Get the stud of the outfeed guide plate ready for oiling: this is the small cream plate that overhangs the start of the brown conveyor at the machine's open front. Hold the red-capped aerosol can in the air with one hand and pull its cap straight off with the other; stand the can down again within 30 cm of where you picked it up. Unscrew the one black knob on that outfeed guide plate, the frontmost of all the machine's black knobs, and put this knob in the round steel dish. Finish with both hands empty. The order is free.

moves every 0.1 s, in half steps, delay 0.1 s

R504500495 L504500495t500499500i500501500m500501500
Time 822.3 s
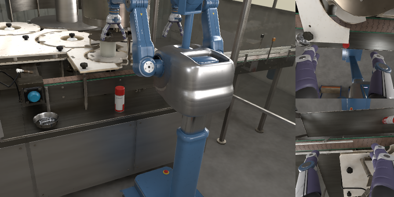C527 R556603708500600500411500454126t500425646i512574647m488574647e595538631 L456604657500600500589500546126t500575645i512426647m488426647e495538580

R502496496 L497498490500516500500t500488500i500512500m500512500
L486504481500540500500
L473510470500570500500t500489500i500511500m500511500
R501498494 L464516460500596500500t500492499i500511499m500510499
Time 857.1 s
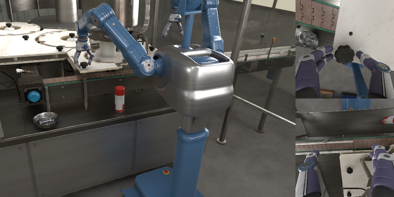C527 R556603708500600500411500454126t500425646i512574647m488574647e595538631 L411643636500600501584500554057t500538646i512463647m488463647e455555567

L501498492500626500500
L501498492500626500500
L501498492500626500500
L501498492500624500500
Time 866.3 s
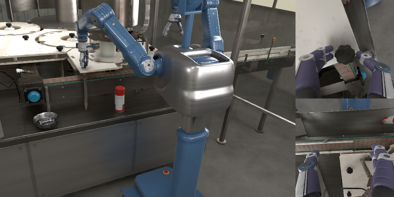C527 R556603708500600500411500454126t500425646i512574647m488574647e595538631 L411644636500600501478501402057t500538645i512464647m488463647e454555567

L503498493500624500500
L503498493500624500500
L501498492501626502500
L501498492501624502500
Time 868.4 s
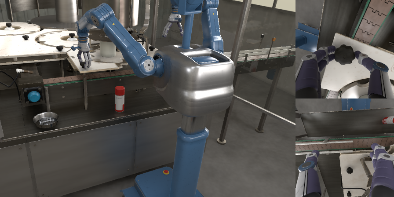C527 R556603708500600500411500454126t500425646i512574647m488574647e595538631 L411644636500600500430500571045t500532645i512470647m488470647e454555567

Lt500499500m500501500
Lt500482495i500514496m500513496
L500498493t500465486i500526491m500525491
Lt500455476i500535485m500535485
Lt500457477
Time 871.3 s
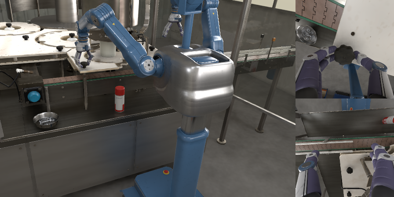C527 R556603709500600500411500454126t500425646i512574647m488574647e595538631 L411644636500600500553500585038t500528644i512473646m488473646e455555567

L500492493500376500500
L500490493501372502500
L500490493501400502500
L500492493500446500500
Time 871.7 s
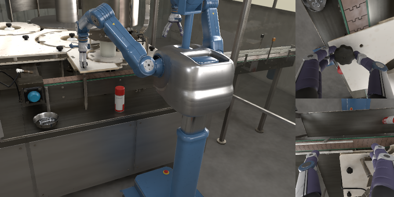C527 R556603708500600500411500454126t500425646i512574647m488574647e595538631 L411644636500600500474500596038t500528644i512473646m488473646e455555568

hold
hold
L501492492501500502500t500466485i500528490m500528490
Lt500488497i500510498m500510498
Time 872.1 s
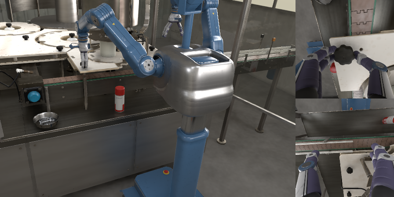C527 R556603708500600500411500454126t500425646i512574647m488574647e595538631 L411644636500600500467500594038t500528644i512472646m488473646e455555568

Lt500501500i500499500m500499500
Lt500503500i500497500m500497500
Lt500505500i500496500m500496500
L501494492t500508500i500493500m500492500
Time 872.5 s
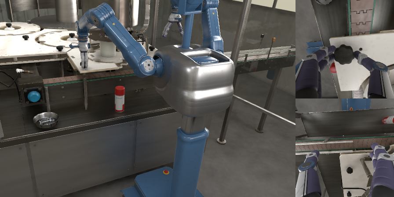C527 R556603708500600500411500454126t500425646i512574647m488574647e595538631 L411643636500600500467500595045t500532645i512469647m488469647e455555567

Lm500492500
Lt500504501m500495500
L501500492i500498500
hold
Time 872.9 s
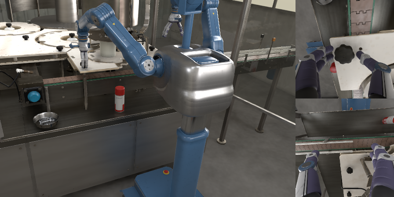C527 R556603708500600500411500454126t500425646i512574647m488574647e595538631 L411643636500600500467500595057t500538646i512464647m488463647e455555567

L501498492500506500500
L501498492500548500500
L501498492500594500500
L501498492500618500500
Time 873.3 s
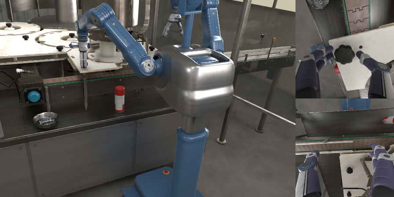C527 R556603708500600500411500454126t500425646i512574647m488574647e595538631 L411643636500600500490500599057t500538646i512464647m488463647e455555567

L501498492500624500500
L501498492500624500500
L501498492501624502500
L503498493501624502500
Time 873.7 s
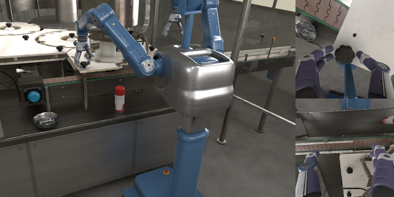C527 R556603708500600500411500454126t500425646i512574647m488574647e595538631 L411643636500600501578499563057t500538646i512464647m488463647e454555567

L501498492498626501500
L501498492498626501500
L503498493500624500500
L503498493500626500500
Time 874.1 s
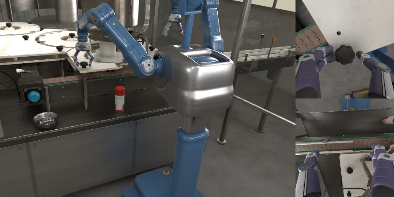C527 R556603708500600500411500454126t500425646i512574647m488574647e595538631 L411643636500600500597500478057t500538646i512464647m488463647e455555567

L501498492500624500500
L501498492500624500500
L501498492500624500500
L501500492500626500500
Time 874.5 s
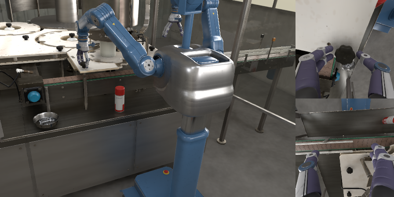C527 R556603708500600500411500454126t500425646i512574647m488574647e595538631 L411643636500600501542500409057t500538646i512464647m488463647e455555567

L501500492500622500500
L501498492498622501500
L500498493500624503500
L501498492501624502500
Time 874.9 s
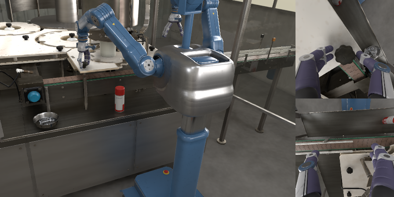C527 R556603708500600500411500454126t500425646i512574647m488574647e595538631 L411643636500600500467500405057t500538646i512464647m488463647e455555567

L501498492500624500500
L501498492500626500500
L501498492498626501500
L501498492498624501500
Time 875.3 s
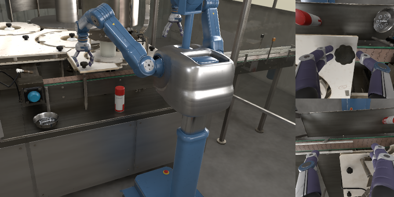C527 R556603708500600500411500454126t500425646i512574647m488574647e595538631 L411644636500600501403500477057t500538646i512464647m488463647e454555567

L503498493498618501500
L503498493500576500500
L501498492500530500500
hold
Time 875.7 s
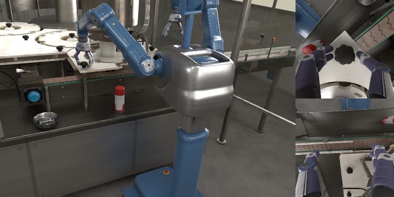C527 R556603708500600500411500454126t500425646i512574647m488574647e595538631 L411644636500600500406500533057t500538646i512464647m488463647e455555567

hold
Lt500495500i500505500m500505500
hold
Lt500495500i500505500m500505500
L503496493500500500500t500494500i500505500m500506500
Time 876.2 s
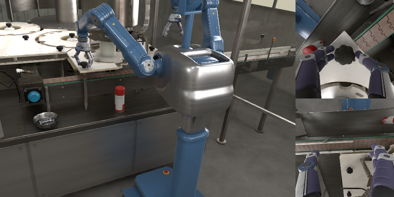C527 R556603708500600500411500454126t500425646i512574647m488574647e595538631 L411644636500600500406500533049t500534646i512468647m488467647e454555567

Lt500494500i500505500m500506500
L500498493t500494500i500505500m500506500
L501498492t500500499i500505500m500506500
Lt500490497i500507498m500507498
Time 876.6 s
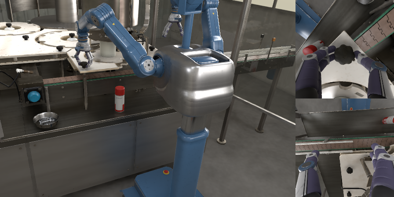C527 R556603708500600500411500454126t500425646i512574647m488574647e595538631 L411644636500600500406500533043t500531646i512471647m488471647e455555567

Lt500473490i500520494m500520493
Lt500457479i500531488m500531487
L500498493500492500500t500455475i500534486m500534485
L501496492500452500500t500455475i500535485m500535485
L501496492500410500500t500456476
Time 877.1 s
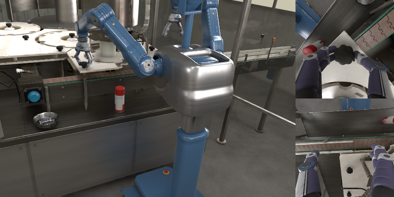C527 R556603708500600500411500454126t500425646i512574647m488574647e595538631 L411644636500600500404500529038t500528645i512472646m488473646e454555567

L501496492500386500500
L504496492500380500500
L504496492500378500500
L503494493500378500500
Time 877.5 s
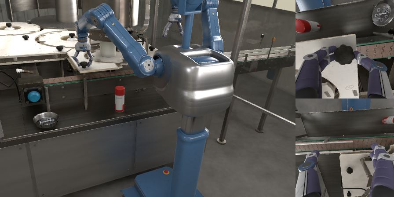C527 R556603708500600500411500454126t500425646i512574647m488574647e595538631 L411644636500600501412501452038t500528645i512473646m488473646e454555567

L503494493498382501500
L503494493498380501500
L504494495500380500500
L504494495500382500500
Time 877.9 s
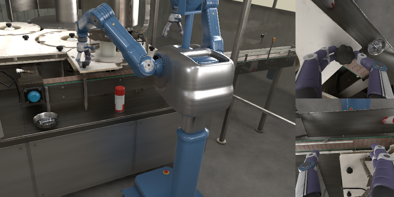C527 R556603708500600500411500454126t500425646i512574647m488574647e595538631 L411644636500600500478500402038t500528645i512473646m488473646e454555567

L503494493500382500500
L502494496500382500500
L502494496500378500500
L501494494500378500500
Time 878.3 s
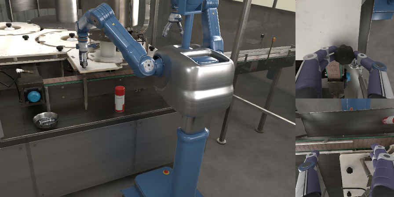C527 R556603708500600500411500454126t500425646i512574647m488574647e595538631 L411644636500600500548500412038t500528645i512473646m488473646e454555567

L501494494500382500500
L501492494500382500500
L499492496500380500500
L499492496500382500500
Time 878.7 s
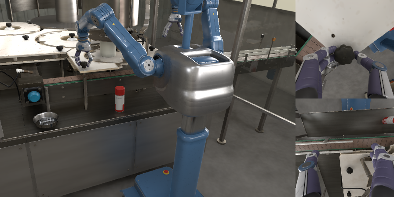C527 R556603708500600500411500454126t500425646i512574647m488574647e595538631 L411643636500600500599500488038t500528645i512473646m488473646e455555567

L501496494500380500500
L501498492500382500500
L501498492500382500500
L501496492500382500500
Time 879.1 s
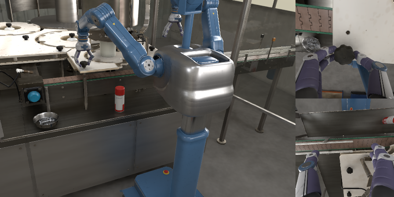C527 R556603708500600500411500454126t500425646i512574647m488574647e595538631 L411643636500600500575500566038t500528645i512472646m488473646e455555567

L501496492500380500500
L501496492500390500500
L501498492500428500500
L501498492500472500500
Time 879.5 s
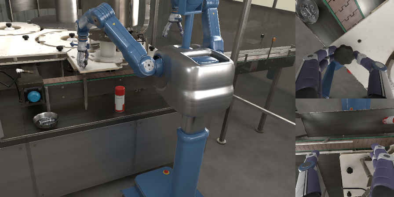C527 R556603708500600500411500454126t500425646i512574647m488574647e595538631 L411643636500600500505500600038t500528645i512472646m488473646e455555567

hold
hold
L498486487502508499500
L489474478502520499500
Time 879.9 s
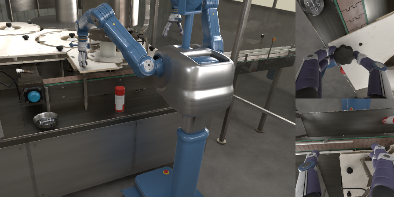C527 R556603708500600500411500454126t500425646i512574647m488574647e595538631 L411643636500600500500500600038t500528645i512472646m488473646e455555566

L471468457504550499500
L458470434504578499500
L449486423504596499500
L452504426502602499500
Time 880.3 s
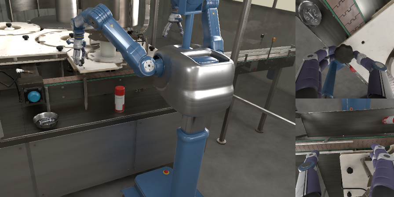C527 R556603709500600500411500454126t500425646i512574647m488574647e595538631 L406638630501600503533497594038t500528645i512472646m488473646e451556558

L455526431500604500500
L458540439498604501500
L461558439497606500500
L463572438496606498500
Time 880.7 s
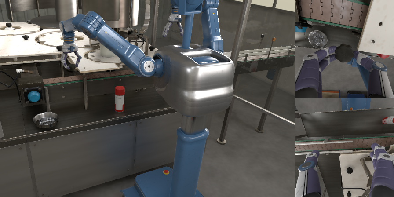C527 R556603708500600500411500454126t500425646i512574647m488574647e595538631 L394644616504600503592495539038t500528645i512472646m488473646e443567548

L465584434496604498500
L464586433497606500500
L467578430500604500500
L466570426503606500500
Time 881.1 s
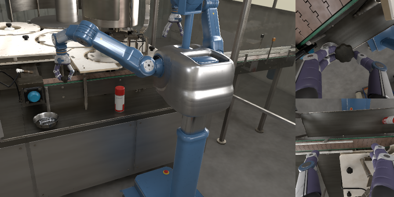C527 R556603708500600500411500454126t500425646i512574647m488574647e595538631 L387659606505600498596494474038t500528645i512472646m488473646e438575546

L467558423506606501500
L468548425507606500500
L469542426507606500500
L470544428506606501500
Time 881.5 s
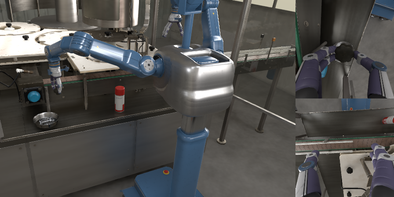C527 R556603708500600500411500454126t500425646i512574647m488574647e595538631 L379673594504600498553497415038t500528645i512472646m488473646e434586539

L474554430505600504500
L478566435504590505500t500457477m500536484
L490566448501558504500
L501552464500528503500
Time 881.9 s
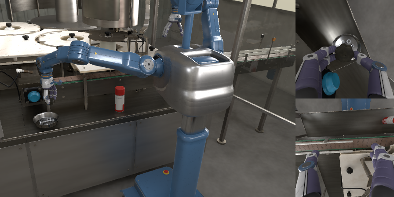C527 R556603708500600500411500454126t500425646i512574647m488574647e595538631 L371686582502600501485501401038t500528645i512472646m488473646e432595535

L509528479
L509504486498502501500
hold
hold
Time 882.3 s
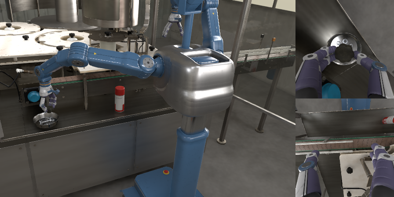C527 R556603708500600500411500454126t500425646i512574647m488574647e595538631 L369695579501600500472501404038t500528645i512473646m488473646e431597538

hold
hold
L513490488
hold
hold
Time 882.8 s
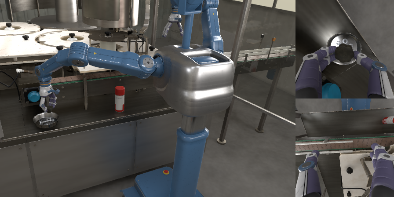C527 R556603708500600500411500454126t500425646i512574647m488574647e595538631 L370695579501600500472500404038t500528645i512473646m488473646e431597538

L511490487
hold
hold
L512522486501500502500
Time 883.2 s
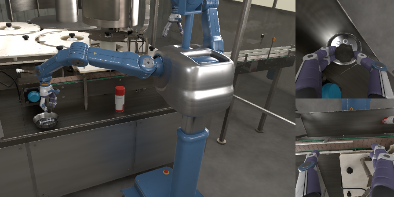C527 R556603708500600500411500454126t500425646i512574647m488574647e595538631 L369695579501600500472500404038t500528645i512473646m488473646e431597538

L511554485
L511568485500500503500
L509558489
L507540490
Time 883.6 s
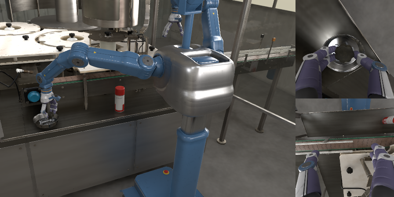C527 R556603708500600500411500454126t500425646i512574647m488574647e595538631 L370708579500600500472500404038t500528645i512473646m488473646e430600546

L509526491
L509514491
L509510491
L507502493500500503500
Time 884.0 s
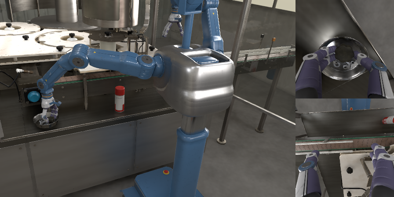C527 R556603708500600500411500454126t500425646i512574647m488574647e595538631 L370714578500600500472500404038t500528645i512473646m488473646e429603550

hold
L507494490
hold
Lt500466486i500528490m500528490
Lt500488497i500510498m500510498
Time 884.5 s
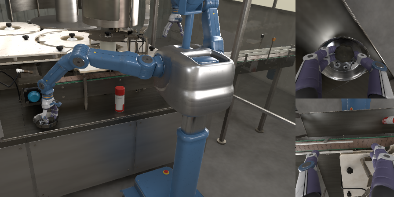C527 R556603708500600500411500454126t500425646i512574647m488574647e595538631 L370714579499600501471500404038t500528645i512473646m488473646e429603551

Lt500501500i500499500m500499500
Lt500503500i500497500m500497500
Lt500503500i500496500m500496500
hold
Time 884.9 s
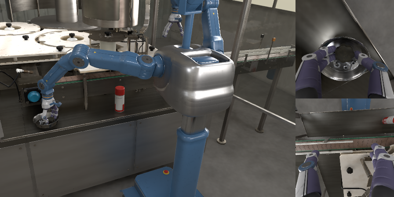C527 R556603708500600500411500454126t500425646i512574647m488574647e595538631 L370715579499600501471500404044t500532645i512470646m488471647e429603551

L507488490
L507472490m500498500
L509452489
L511428487499500498500
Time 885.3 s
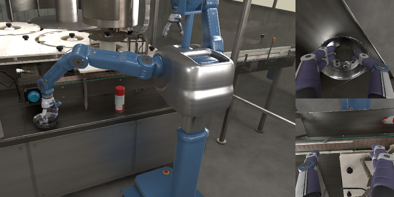C527 R556603708500600500411500454126t500425646i512574647m488574647e595538631 L370712579499600500471500404047t500533645i512468646m488468647e430603550

L512418486t500501500
L512440486
L511470487
hold
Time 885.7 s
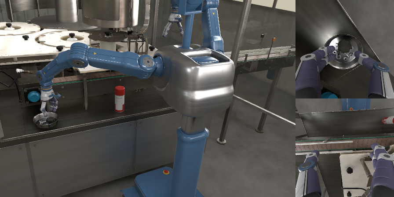C527 R556603708500600500411500454126t500425646i512574647m488574647e595538631 L370701578499600500471500404048t500533645i512468646m488468647e431598540

hold
L532490499503492490500t500506500i500493500m500494500
L555490512509486481500t500518500i500481500m500482500
L579488524511478470500t500518500m500482500
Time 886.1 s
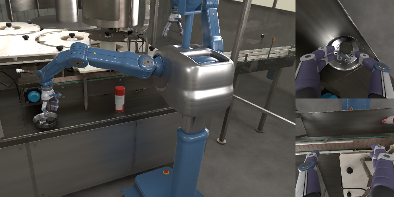C527 R556603708500600500411500454126t500425646i512574647m488574647e595538631 L373701580504600502474503403053t500536645i512465646m488465647e431598540

L595488533512474462500t500513500
L600486539511472457500
L602488542510470456500
L603488544510470456500
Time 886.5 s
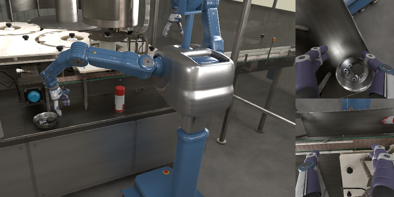C527 R556603708500600500411500454126t500425646i512574647m488574647e595538631 L390700590528595512494515401084t500551645i512450646m488450647e431597541

L605490543510470456500
L603490544510470453500
L599490542509470454500
L599492542509470454500
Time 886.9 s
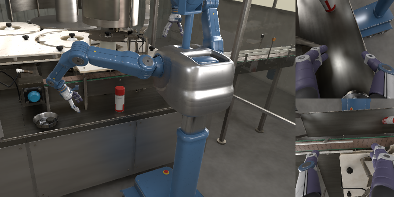C527 R556603708500600500411500454126t500425646i512574647m488574647e595538631 L413699603555579529523519405085t500552645i512449646m488449647e430598546

L601492541510470456500
L598490540510470456500
L601490541509468454500
L601488541509468454500
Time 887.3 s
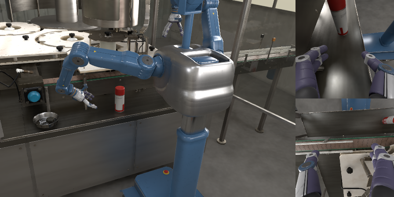C527 R556603708500600500411500454126t500425646i512574647m488574647e595538631 L434698615569556546548513413085t500552645i512449646m488449647e430600549

L597488539507468458500
L579490532505472466500
L562492522503478473500
L535494507
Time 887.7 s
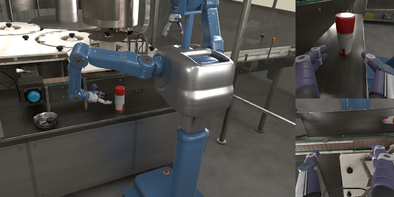C527 R556603708500600500411500454126t500425646i512574647m488574647e595538631 L449697623570538561564504423085t500552645i512449646m488449647e430602552

L515494497499494496500
hold
hold
hold
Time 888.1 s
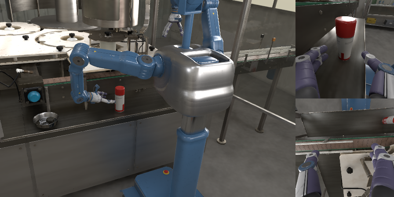C527 R556603708500600500411500454126t500425646i512574647m488574647e595538631 L452696624569535563567501426085t500552645i512449646m488449647e430602553

hold
L519512513t500495500i500503500m500502500
L541528532499500498500t500489500i500507500m500507500
L553536543t500494500i500503500m500503500
L549532541499500498500t500490500i500507500m500507500
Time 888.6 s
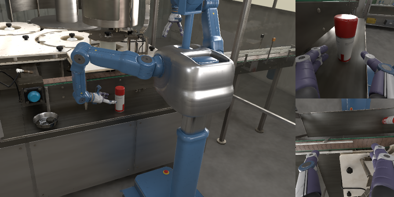C527 R556603708500600500411500454126t500425646i512574647m488574647e595538631 L456700628569535563567501426079t500548645i512452646m488451647e430603562

L543526536t500505500i500499500m500499500
L537518528t500505500
L532514524
L530512521
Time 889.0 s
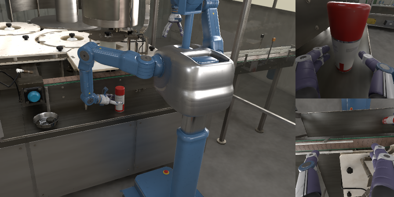C527 R556603708500600500411500454126t500425646i512574647m488574647e595538631 L465706636570534563567500425074t500546645i512454646m488454647e435606580

L517508513
hold
L499498496
hold
